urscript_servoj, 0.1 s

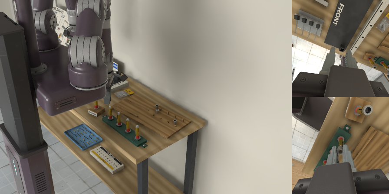R joints -51 51 28 96 1 5 -86, 278 76 871, 0 0 -100, 70 72 0, 15. L joints 42 25 38 98 0 19 -22, 320 421 982, 0 0 -100, 34 -94 0, 27. Torso joints 842. Base. Camera -435 -1180 1749, 51 69 -52, 80 -60 0
servoj([-0.8815, 0.8866, 0.4928, 1.6829, 0.0103, 0.0786, -1.4985]) # right
rq_move(214) # right
servoj([0.7274, 0.4387, 0.6592, 1.7069, -0.0050, 0.3382, -0.3771]) # left
rq_move(182) # left
set_torso([0.842])
set_base([0.000, 0.000, 0.0000])

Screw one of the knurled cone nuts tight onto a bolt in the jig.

servoj([-0.8747, 0.8924, 0.4932, 1.6782, 0.0074, 0.0767, -1.5023]) # right
rq_move(255) # right
